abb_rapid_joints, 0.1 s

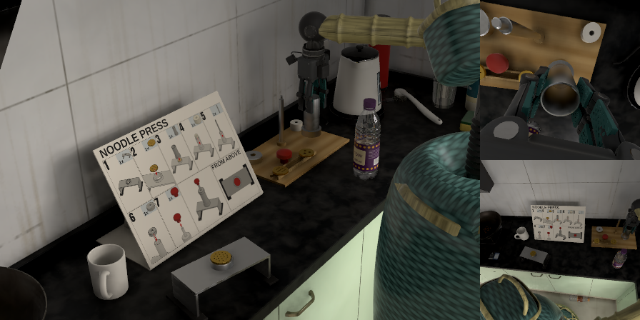R joints 112 47 70 84 -75 -88 -153, 846 -346 945, 0 0 -100, 11 -99 0, 45. Torso joints 499. Base. Camera -529 912 1770, 71 -51 -48, -60 -80 -3
MoveAbsJ [112.4,47.3,69.8,83.5,-74.8,-88.3,-153.0], vmax, fine, tool0;
g_MoveTo 44.5;
Set_torso [499.4];
Set_base [0.0,0.0,0.0];

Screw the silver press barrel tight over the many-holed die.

MoveAbsJ [114.2,46.9,71.3,84.9,-73.8,-90.7,-153.9], vmax, fine, tool0;
g_MoveTo 34.7;
Set_torso [498.6];
